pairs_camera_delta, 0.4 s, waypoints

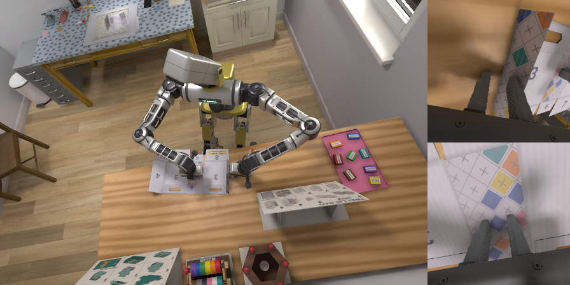R -97 184 1239, 16 43 89, 99 -3 -16, 24. L 99 172 1195, -34 39 86, -94 -19 -29, 24. Base. Camera 1178, -16 -43 -89

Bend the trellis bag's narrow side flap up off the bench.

R: position x=-37 y=-13 z=-23 rotation rx=+0.1 ry=+0.4 rz=-0.2 grip=+1 | L: position x=+8 y=+2 z=+3 rotation rx=-0.4 ry=+7.1 rz=-4.0 | base forward=+0 left=+0 turn_left=+0.0
